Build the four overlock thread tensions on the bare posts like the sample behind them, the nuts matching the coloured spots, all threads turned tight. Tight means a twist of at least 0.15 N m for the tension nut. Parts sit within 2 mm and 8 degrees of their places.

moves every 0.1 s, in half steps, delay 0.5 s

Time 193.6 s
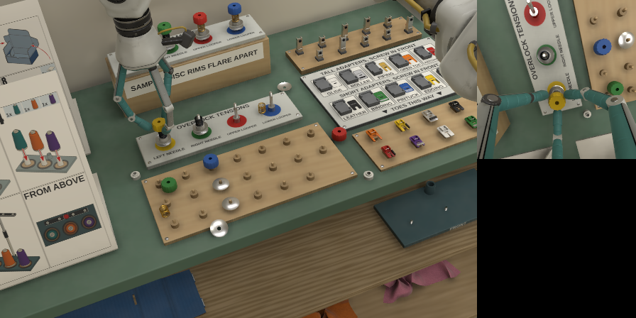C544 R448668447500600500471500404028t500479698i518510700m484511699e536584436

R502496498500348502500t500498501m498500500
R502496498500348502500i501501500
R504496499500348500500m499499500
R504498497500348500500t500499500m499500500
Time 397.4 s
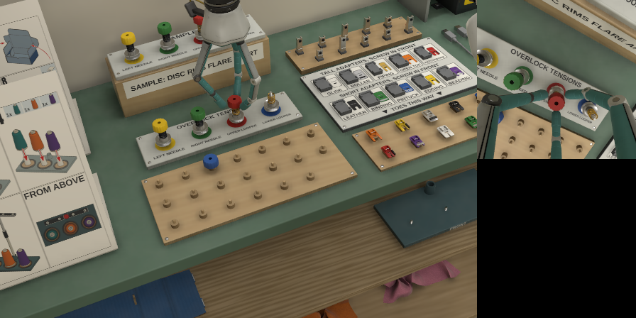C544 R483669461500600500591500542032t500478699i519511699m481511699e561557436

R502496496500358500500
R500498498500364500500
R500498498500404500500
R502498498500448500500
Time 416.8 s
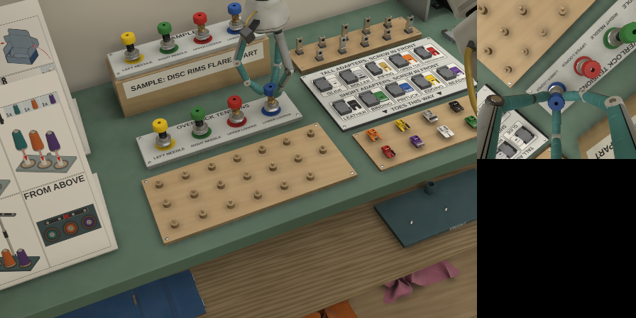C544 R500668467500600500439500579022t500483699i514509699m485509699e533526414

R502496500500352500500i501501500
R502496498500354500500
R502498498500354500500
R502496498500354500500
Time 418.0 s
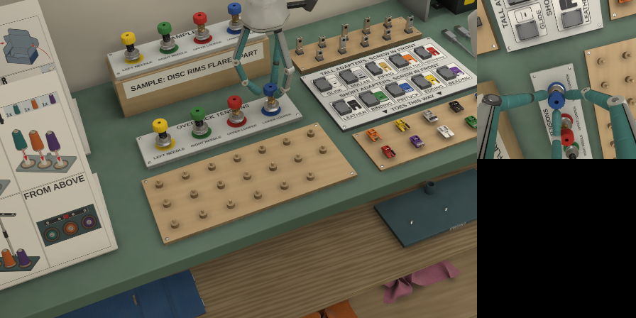C544 R500668467500600500473500404030t500479699i518511699m481511700e558537427

R502498498500352500500e526548519
R502496498500354500500
R501496496500354500500
R500496498500352500500
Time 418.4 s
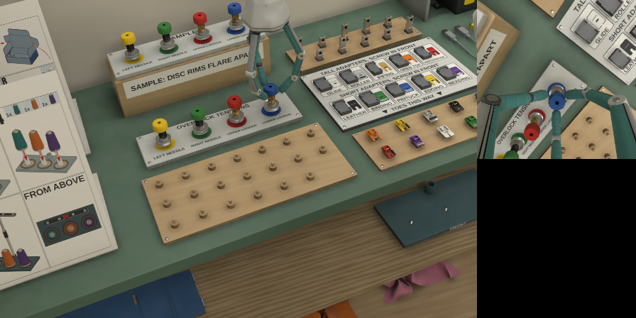C544 R500668467500600500556500417031t500478699i519511699m481511700e565542431

R500498498500352500500
R502498498500352500500
R502498496500354500500
R502496498500354500500e513540512
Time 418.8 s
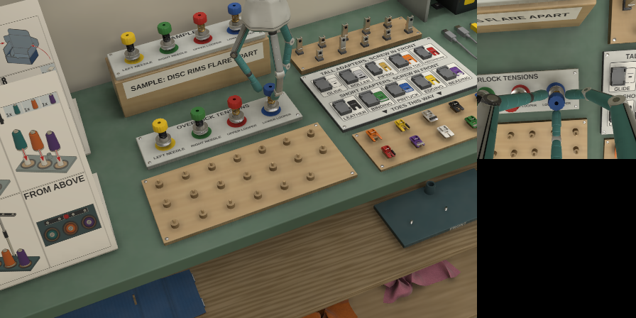C544 R500668467500600500599500490032t500478699i519511699m481511700e570548433

R502496498500360500500
R500498498500400500500
hold
R501498496500482500500
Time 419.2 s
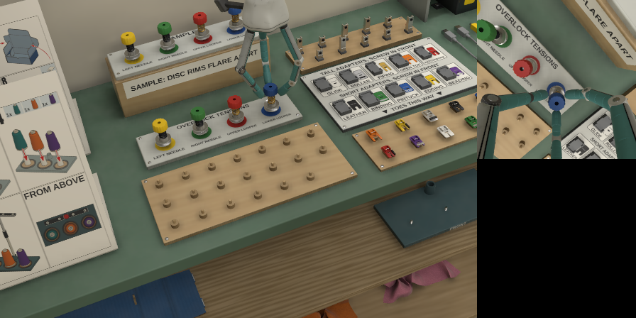C544 R500668467500600500572500569032t500478699i519511699m481511700e574553435

hold
hold
hold
R500496498500504500500t500504501i497498501m505497500
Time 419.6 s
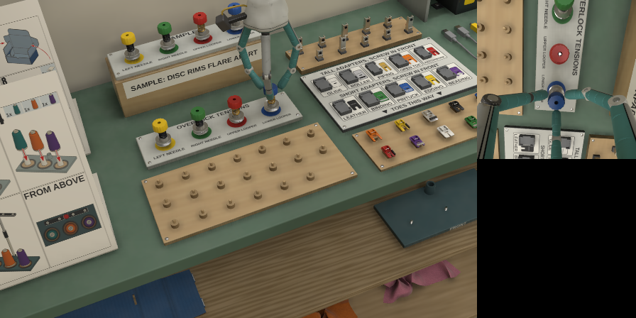C544 R500668467500600500501500600032t500478699i519511699m481511700e577558436

R500496500500516500500
R500498500502554500500t500505500i496497500m505497500
R500498498502594500500t500502500i495497500m501500500
R500498498502624500500i499499499
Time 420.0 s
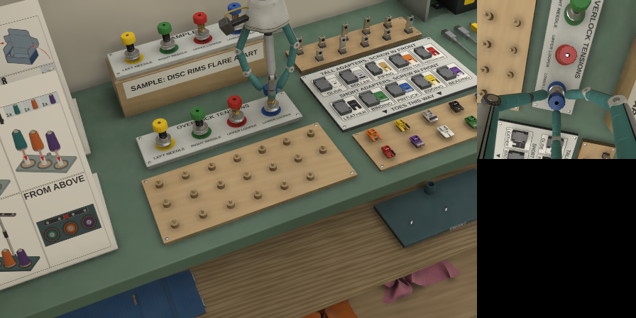C544 R500668467500600500493500600032t500478699i519511699m481511700e577558436

R500498498500636500500t500506498i494497498m507495497e480488497
R500498498500640502500t500511497i489494496m513491495
R500498498500642502500
R500496498500642500500t500509497
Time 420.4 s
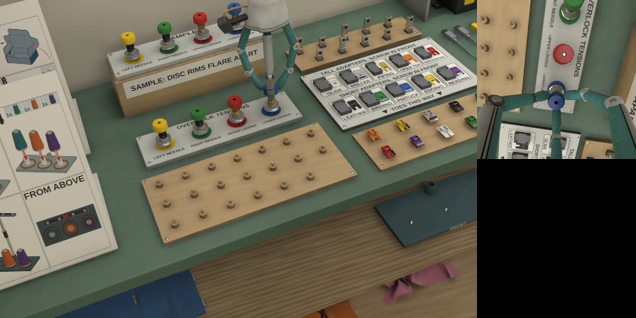C544 R500668468500600500504500600025t500481700i516509700m484509700e576558436

R500498498500642500500
R500498498500642500500i489494496
R500496498502642500500e474482495
R500496498502642500500
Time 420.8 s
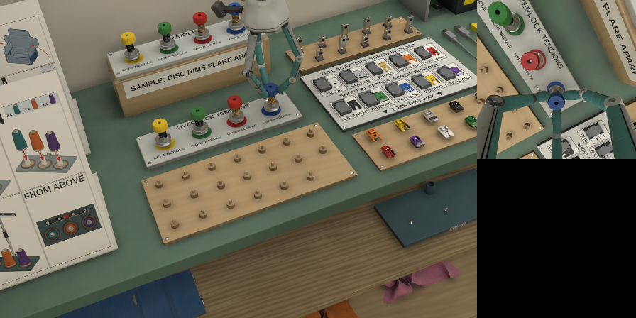C544 R500668467500600500571500570023t500482700i515509700m485510700e574554435

R500498498500642500500
R500498498500642500500
R500498498500642500500
R500498498500642500500i488495496m511490496
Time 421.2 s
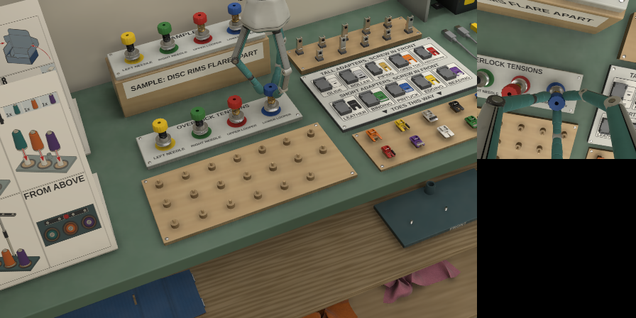C544 R500668467500600500600500494022t500483699i515509700m485510700e570549433

R500498498502640500500
R500498498502640500500
R500498498500642500500
R500498498500642500500
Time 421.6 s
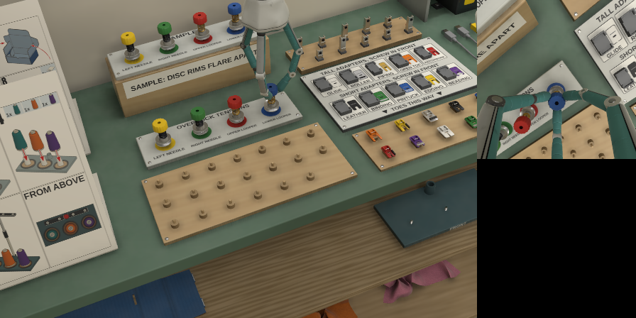C544 R500668467500600500562499422022t500483699i515509700m485510700e566544431

R500498498500642500500e456486484
R500498498502640500500
R500498498502640500500
R500498498500642500500
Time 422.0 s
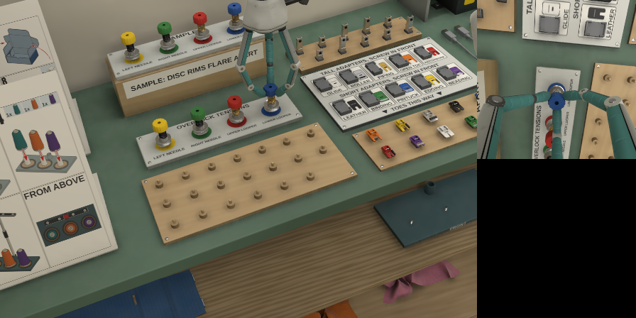C544 R500668467500600500484500401022t500483699i515509700m486509700e559538428

R500498498500634502500
R502498498500596502500
hold
hold
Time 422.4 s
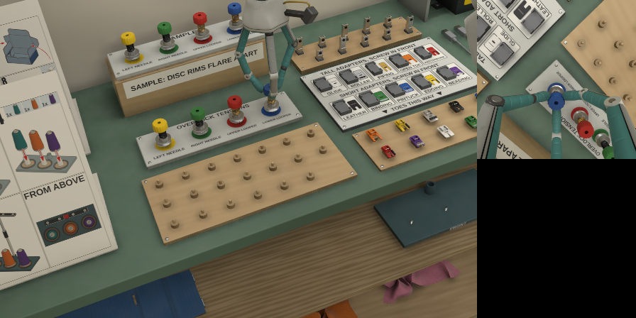C544 R500668467500600500416500446022t500482699i515509699m485508700e551533424

hold
hold
R502498498500534500500
R502498498500568500500
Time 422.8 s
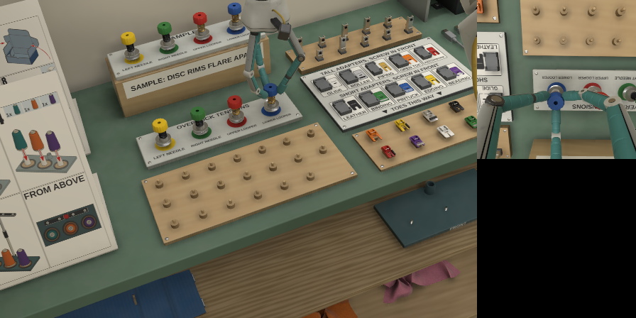C544 R500668467500600500402500520022t500482699i515508699m485508700e543529420

R500498498500594498500e457502489
R500498498500596500500
R502498498500570500500i490495497m512493496
R502498498500538500500
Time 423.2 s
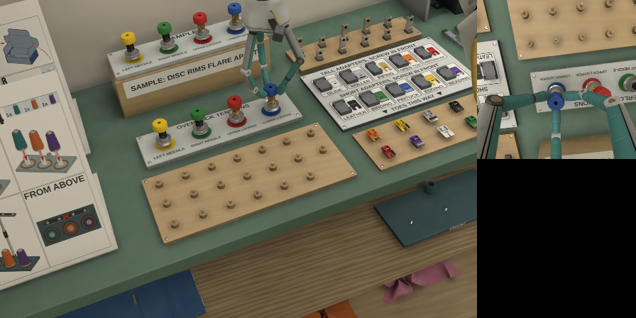C544 R500668467500600500404500527022t500482699i514509699m485508700e542529419

hold
hold
Rm513492495
Rt500511497i488494496m514491495
